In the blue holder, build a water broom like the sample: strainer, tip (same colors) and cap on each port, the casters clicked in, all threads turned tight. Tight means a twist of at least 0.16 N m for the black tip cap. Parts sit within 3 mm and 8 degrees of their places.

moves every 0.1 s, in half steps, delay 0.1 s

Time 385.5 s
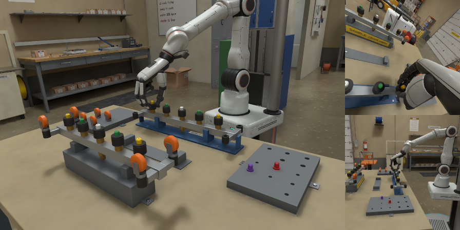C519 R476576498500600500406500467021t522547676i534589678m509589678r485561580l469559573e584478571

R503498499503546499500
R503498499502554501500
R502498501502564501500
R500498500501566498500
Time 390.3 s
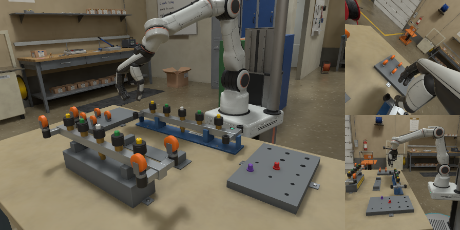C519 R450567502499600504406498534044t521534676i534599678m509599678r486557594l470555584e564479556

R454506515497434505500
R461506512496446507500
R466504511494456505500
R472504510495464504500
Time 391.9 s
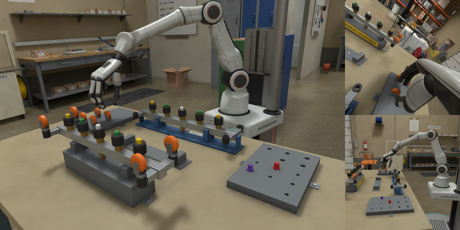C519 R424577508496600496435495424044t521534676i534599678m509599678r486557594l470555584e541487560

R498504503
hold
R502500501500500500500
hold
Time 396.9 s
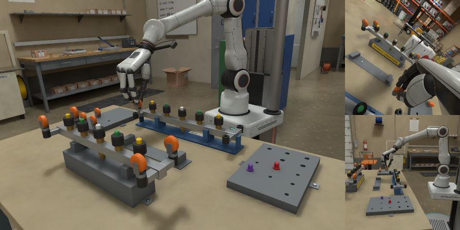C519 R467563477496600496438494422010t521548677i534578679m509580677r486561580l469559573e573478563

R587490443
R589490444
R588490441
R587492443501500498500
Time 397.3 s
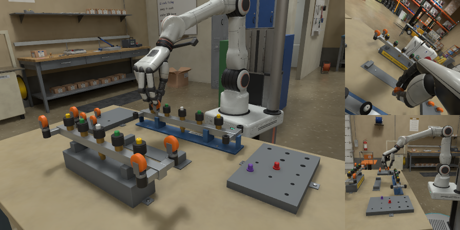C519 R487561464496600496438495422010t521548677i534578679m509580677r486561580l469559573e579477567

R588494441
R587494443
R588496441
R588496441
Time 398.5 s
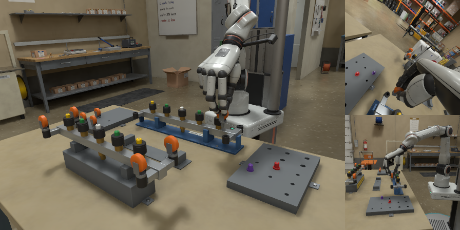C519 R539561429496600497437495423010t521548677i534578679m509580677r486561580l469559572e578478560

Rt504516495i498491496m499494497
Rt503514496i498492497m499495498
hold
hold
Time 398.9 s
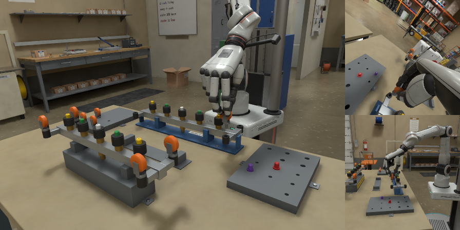C519 R540561428496600497437495422010t521548677i535578679m509580677r486561580l469559572e578478560

R498498503
R496498502
hold
hold
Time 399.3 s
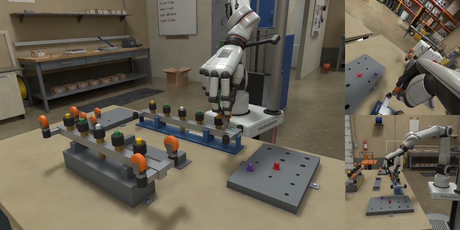C519 R539561428496600497437495422010t521548677i535579679m509580678r486561580l469559572e578478560

hold
R499512502500506500500
R499526502501510503500
R500528500i498491497
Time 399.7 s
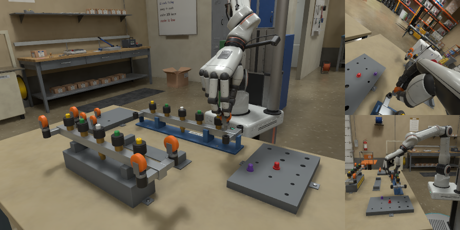C519 R539564428496600497434495425010t521548677i535579679m509580678r486561580l469559572e577478558

R501520503499502502500
R499514504
R501512503
R499514502
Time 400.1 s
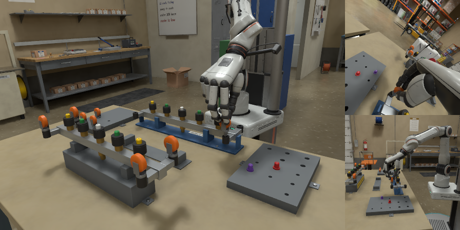C519 R539568428495600497434494425010t521548677i535579679m509580678r486561580l469559572e577478557

R499518502
hold
hold
hold
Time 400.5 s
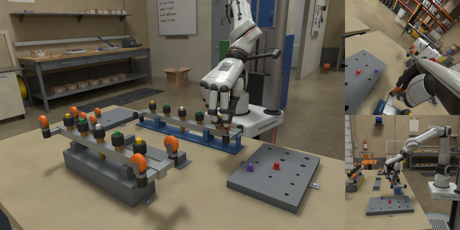C519 R539571428495600497434494425010t521548677i535579679m509580678r486561580l469559572e577478556

hold
R501504503t503516495i497490496m499494497
R499510502501500498500t504523492i497487495m499490496l501500501
R495512497506500495500t504524492i497486495
R492510494511500491500t504525492l501500500
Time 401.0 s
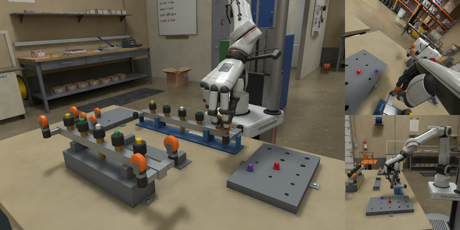C519 R539572428495600497434495425009t521549676i534578679m508580677r486561580l469559572e577478556

R491512492515500488500t504528490i496484494m500488494
R492514494515500488500t505531488i495482493m500486493
R494516498t505534486i494481492m499484492
R498518503502500497500
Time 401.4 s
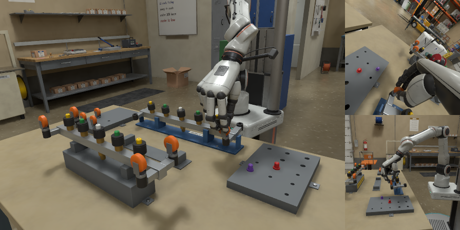C519 R538573426504600508434508426009t521549676i535578679m509580678r486561580l469559572e575480547

R501522506501500498500
R501524506t506534487
R501524506t505534487
hold
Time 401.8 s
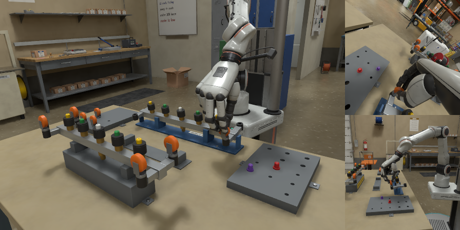C519 R538574426504600508434509425008t520549676i533578679m508580677r486561580l469559572e575480547

hold
R498514506
R498506506
R502500508494500505500
R505494513488500511500
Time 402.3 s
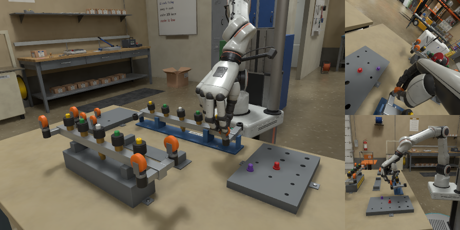C519 R538574426504600508434508426008t520549676i533578679m508580677r486561580l469559572e575480549

R508490517487500513500
R509490516487500513500
R505490511490500508500
R501488506t504532488i497482493m500486493
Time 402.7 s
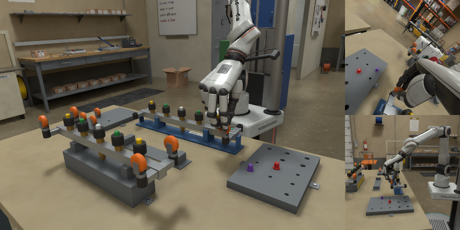C519 R539572428495600497434495425008t520549676i533578679m508580677r486561580l469559572e577478556

Rt504526491i498485494m500489495r499500499
Rt504530489i497483494m499487494
Rt504534487i495482493m498486493
Rt504535486i495481492m499485492
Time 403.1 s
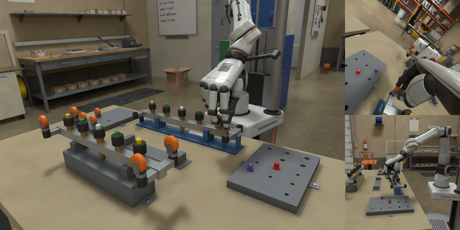C519 R539571428495600497434494425009t521549676i535577679m508579677r485561579l469559572e577478557

Rt503527491i496486495m500489495
R501500503t501509497i499495498m500496498
R501504503t500499500i500501500m499501500l500500501
Rt500499500i500501500m499501500l500500501
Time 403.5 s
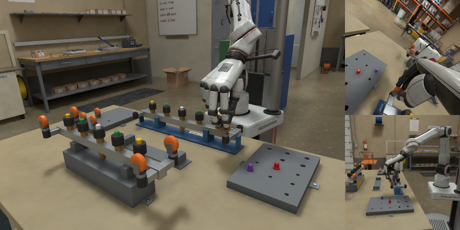C519 R539572428495600496434494425010t521547677i535578679m509580678r485561579l469559572e577478557

R499500502t500499500i500502500m500502500l501500500
Rt500498500i500502500m500502500l501500500
Rt500495500i500507500m500506500r500499502l501499501
Rt501490500i500515500m500511500l500500504
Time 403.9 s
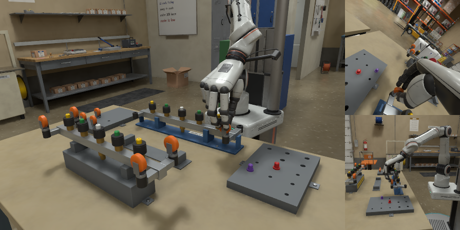C519 R539572428495600497434494425016t520545677i535581679m508583678r485561579l469559572e577478556

Ri499512499r501497508l501498505
Rt501498500i499506499r500498505l501497508
R501496503t500503500r501496506
R501476503r500498505l500501504
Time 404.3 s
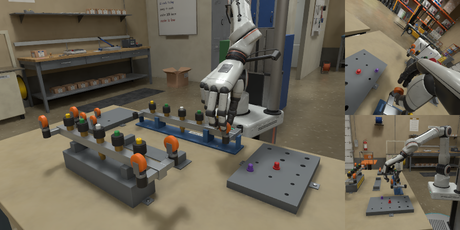C519 R539572428495600497434494425034t521538677i534593678m509593678r486557587l469556581e577478556

R494456505l501500503
R461458522r500500503
R427474540r500501502
R410488547r500501502l501500501
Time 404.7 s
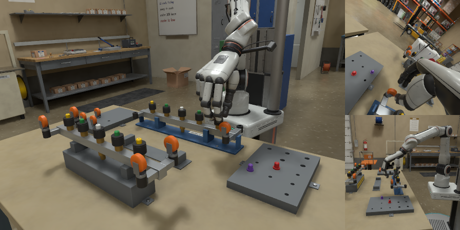C519 R531564432495600497434494425032t521540677i534593678m509593678r486556592l470556584e577478561

R406494550
R405496551500500500500
R405498551
R406500550499498502500
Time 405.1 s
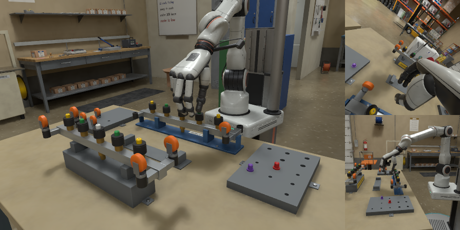C519 R513564441496600497434495425032t521540677i534593678m509593678r486557593l470556584e577478563

R405502551
R405502551
R405502551
R406502552501500503500
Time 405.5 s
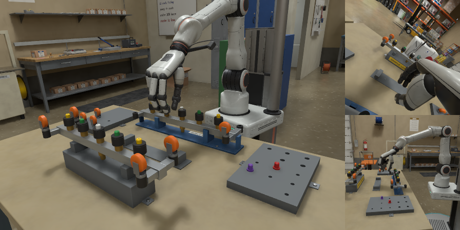C519 R492565452497600496435495424032t521540677i534593678m509593678r486557593l470556585e575478562

R407504551
R407506551
R406506550499500502500
R406506550
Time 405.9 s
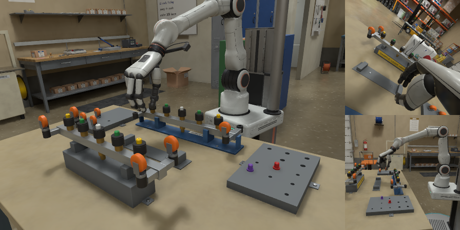C519 R472566462497600496436495424032t521540677i534593678m509593678r486557593l470556585e569478559

R407508551501498503500
R407508551
R407508551
R409510549
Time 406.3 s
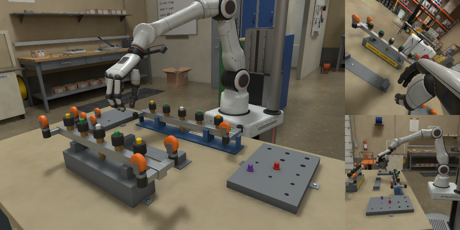C519 R451568473497600496437495423032t521540677i534593678m509593678r486557593l470556585e559481555

R409512549499500502500
R409514549
R409516549499500502500
R409520549
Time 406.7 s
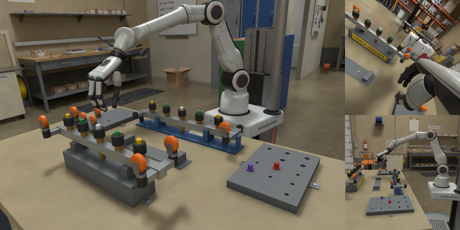C519 R428572485497600496437495422032t521540677i534593678m509593678r486557593l470556585e541487553

R414522548499500502500
R434528537
R453530526
R478518511
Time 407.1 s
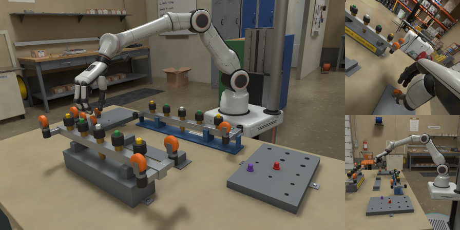C519 R412578493498600496438495422032t521540677i534593678m509593678r486557593l470556585e528495553

R495504504
hold
hold
hold
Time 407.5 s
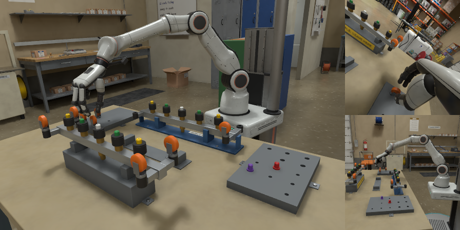C519 R411579493497600495437494422032t521540677i534593678m509593678r486557593l470556585e528495553

hold
R503496499
R504496498
hold
hold
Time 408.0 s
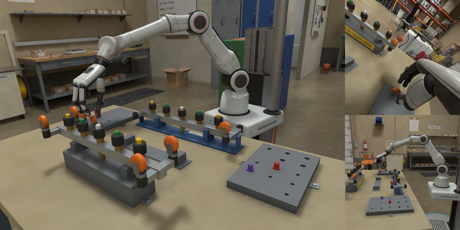C519 R412579493497600496437494422032t521540677i534593678m509593678r486557593l470556585e528495553

hold
R499508497
R498516496
R498522496
R500520500
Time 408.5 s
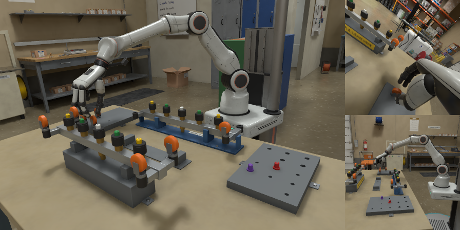C519 R411581492497600496437495422032t521540677i534593678m509593678r486557593l470556585e527496553

R502516501
R502510501
hold
hold
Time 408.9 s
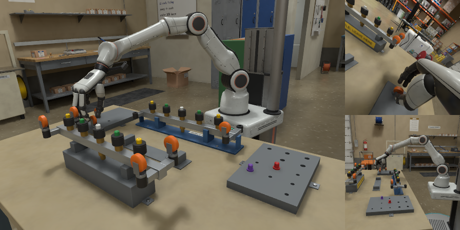C519 R411585492497600496437494422032t521540677i534593678m509593678r486557593l470556585e526496553

hold
Rt500505500i500495500m500495500
hold
Rt500505500i500495500m500495500
Rt500505500i500495500m500495500
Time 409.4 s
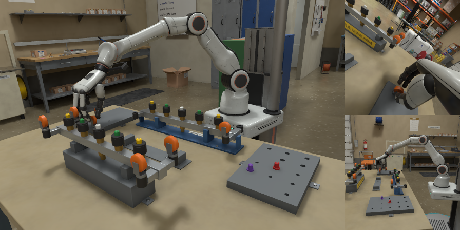C519 R411585492497600496437494422025t521543677i534589678m509589678r486557593l470556585e526496553

Rt500505500i500495500m500495500
Rt500500499i500495500m500495500
Rt500498500i500495500m500495500
Ri500494500m501500500
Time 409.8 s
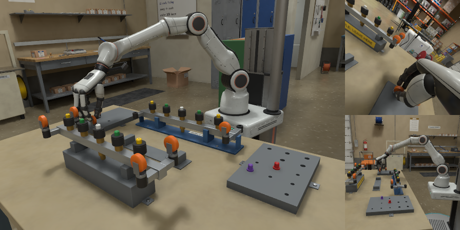C519 R411585492497600496437494422015t521547677i534584678m509584678r486557593l470556585e526496553

Rt500504499i499499499m500499499
Rt501511497i499498498m500497498r500501498l500500498
R502492501t501508498i499500499m500497499r500501496l500500496
R502478501i500498500
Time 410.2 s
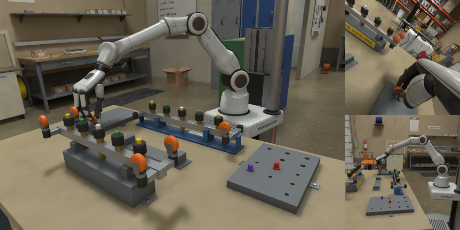C519 R411585492497600496437494422013t521547676i534581678m509582677r486557593l470556584e526496553

R503466499i499497499m500497499r500501497l500501497
R503462499t500506499i499496499r499501497l500501497
R512452496t500507498i499496498m499496498r499501496l500501497
R529436493t501509498i500496499m499495498r500501496l500501497
